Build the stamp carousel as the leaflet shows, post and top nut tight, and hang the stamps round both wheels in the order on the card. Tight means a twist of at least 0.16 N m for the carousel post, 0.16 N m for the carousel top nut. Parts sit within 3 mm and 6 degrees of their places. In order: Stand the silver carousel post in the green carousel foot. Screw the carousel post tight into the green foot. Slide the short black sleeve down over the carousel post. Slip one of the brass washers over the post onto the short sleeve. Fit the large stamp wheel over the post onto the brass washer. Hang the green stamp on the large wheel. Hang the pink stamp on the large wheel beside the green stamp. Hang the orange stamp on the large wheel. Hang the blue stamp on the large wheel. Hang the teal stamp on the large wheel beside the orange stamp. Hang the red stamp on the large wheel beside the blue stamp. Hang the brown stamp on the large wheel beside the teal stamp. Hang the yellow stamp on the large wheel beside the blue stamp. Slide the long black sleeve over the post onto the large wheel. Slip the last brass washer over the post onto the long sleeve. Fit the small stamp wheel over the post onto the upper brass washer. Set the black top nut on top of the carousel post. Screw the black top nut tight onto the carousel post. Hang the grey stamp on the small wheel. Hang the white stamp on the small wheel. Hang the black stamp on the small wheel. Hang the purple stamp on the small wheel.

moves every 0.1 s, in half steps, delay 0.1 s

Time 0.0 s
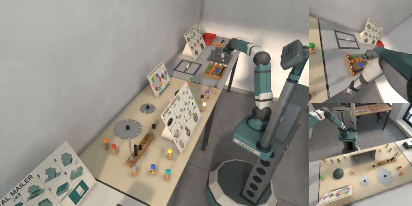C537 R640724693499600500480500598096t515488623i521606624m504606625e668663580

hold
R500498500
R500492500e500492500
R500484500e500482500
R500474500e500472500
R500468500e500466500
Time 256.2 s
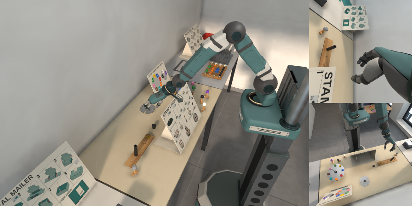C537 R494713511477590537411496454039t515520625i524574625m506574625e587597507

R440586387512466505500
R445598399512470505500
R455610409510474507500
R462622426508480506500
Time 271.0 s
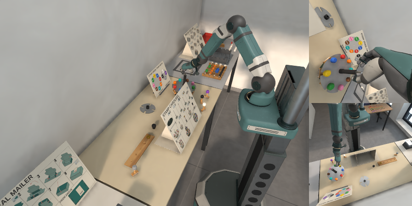C537 R558722636520588543410499543038t515520625i524573625m507573625e602603560

B556500498
B554500499
B546500499
B532500499
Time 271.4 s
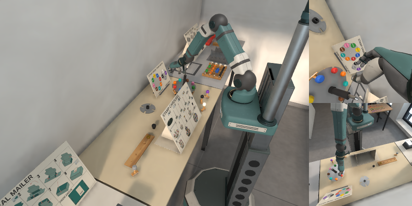C537 R535722642520588543410500543038t515520625i524573625m507573625e582603566

hold
hold
hold
hold
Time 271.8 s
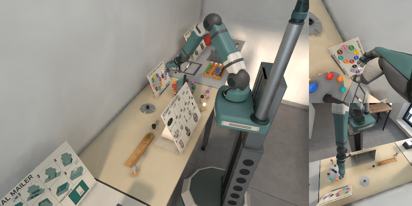C537 R535722643520588543410499543038t515520625i524573625m507573625e579603567

hold
hold
hold
R497502490494506504500t500498500i500503500m500503500
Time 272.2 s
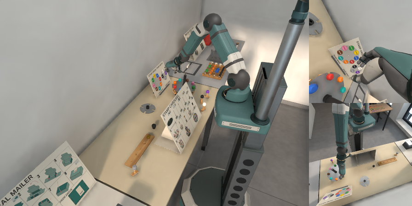C537 R534722642520588543410500543038t515520625i524573625m507573625e578603567

R491508480486512507500
R484516461473524515500
R479522445461536518500
R472528428451548521500
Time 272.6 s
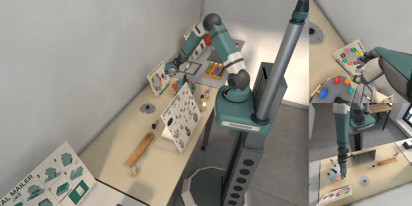C537 R531725634517596524418501557042t515519625i524576625m507576625e577602566

R466534418445556521500
R467538412445560517500
R467538412447564513500
R467538410450566507500
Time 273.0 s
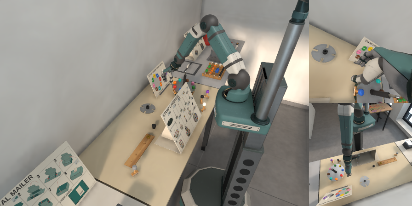C537 R524733616505598481446518582042t515518625i524576625m507576625e572604564

R467540408452566503500
R467540408456566498500
R467540406460566494500
R465540404463566488500
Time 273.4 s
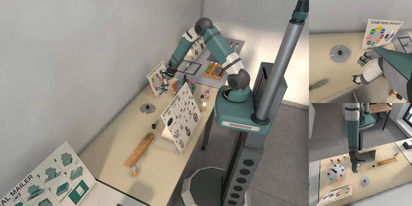C537 R517740596490588453488546588042t515518625i524576625m507576625e564608561

R465540404467566482500
R465540404473564479500
R467538402479564475500
R467538402484562471500
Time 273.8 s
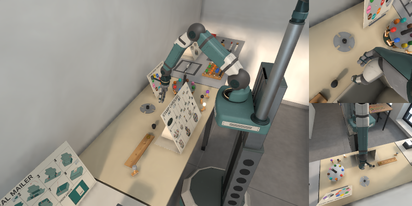C537 R510748575477580444534561572042t515518625i524576625m507576625e553614555

R465536402490560467500
R463536402496556464500
R463534402502554462500
R463536402508552460500
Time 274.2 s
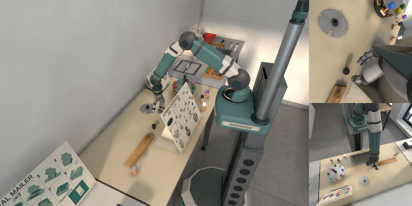C537 R502756555476584451573549548042t515518625i524576625m507576625e541624545

R463536402516550459500
R463534402522548459500
R463534404528546459500
R467532412532540466500
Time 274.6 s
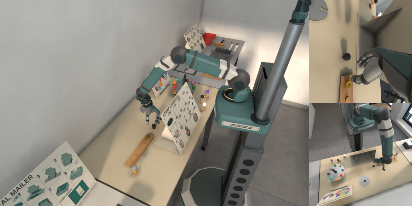C537 R495763535488595471595519523042t515518625i524576625m507576625e531640529

R472528426530532472500
R481518451523522481500
R487512473515512489500
R494506492506506494500
